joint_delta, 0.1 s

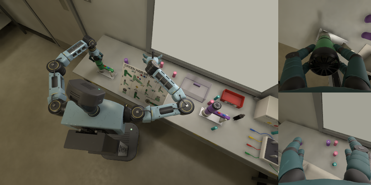R joints 92 82 -80 129 -126 63 -34, 543 -297 1121, 82 0 -57, 0 -100 0, 112, tips 19 -66 131, 19 66 131, -19 65 131, -19 -66 131. L joints 95 27 -97 63 -84 88 -54, 594 181 983, 0 0 -100, 1 -100 0, 41, tips 20 28 130, 19 -29 131, -19 -28 131, -19 27 131. Torso joints 703. Base. Camera -142 -283 1997, 40 6 -91, 10 -100 -2

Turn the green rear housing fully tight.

R500500500500500500500500t500501500m500500500r500500500 L500497501496500502473485t499474490i501543479m501541480r501461481 B500500500
